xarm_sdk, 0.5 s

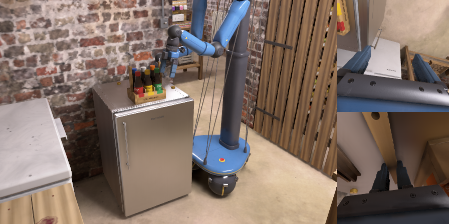R 527 -211 870, 48 -4 -88, 8 100 -1, 21. L 621 215 1110, 23 0 -97, 0 100 0, 94. Base. Camera 1426 1537 1626, -47 -77 -44, -85 53 -1
right.set_servo_cartesian([527.4, -210.9, 870.2, -179.6, 28.7, 175.8])
right.set_gripper_position(187)
left.set_servo_cartesian([620.5, 215.0, 1109.9, -179.9, 13.1, 179.8])
left.set_gripper_position(850)
base.move(0.0, 0.0, 0.0)

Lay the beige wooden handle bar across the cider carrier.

right.set_servo_cartesian([532.5, -205.1, 938.2, -179.6, 28.8, 175.8])
right.set_gripper_position(0)
left.set_servo_cartesian([620.5, 214.8, 1109.9, -179.9, 13.1, 179.8])
base.move(-0.1, 0.0, 0.0)
